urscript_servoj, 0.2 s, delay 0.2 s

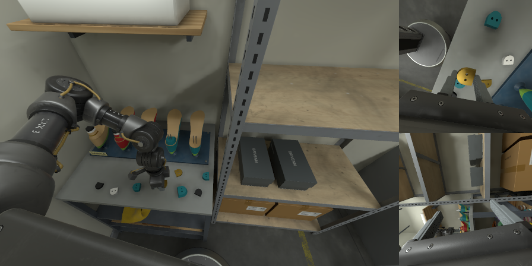R joints -47 1 -11 63 14 79 -91, 74 -215 -26, 99 9 10, 11 -11 -99, 110. L joints 87 35 -122 124 -62 -21 106, 378 247 109, 1 0 -100, 93 37 1, 38. Torso joints 852. Base. Camera 127 18 748, 67 16 -73, 23 -97 0
servoj([-0.8195, 0.0243, -0.1979, 1.1028, 0.2465, 1.3844, -1.5854]) # right
rq_move(0) # right
servoj([1.5154, 0.6117, -2.1352, 2.1620, -1.0777, -0.3636, 1.8461]) # left
rq_move(166) # left
set_torso([0.852])
set_base([0.000, 0.000, 0.0000])

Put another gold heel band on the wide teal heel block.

servoj([-0.8232, 0.0253, -0.1990, 1.1105, 0.2472, 1.3810, -1.5857]) # right
servoj([1.7196, 0.6334, -2.0851, 1.9743, -1.1322, -0.0508, 1.5322]) # left
rq_move(175) # left
set_torso([0.850])
set_base([0.000, 0.000, 0.0001])
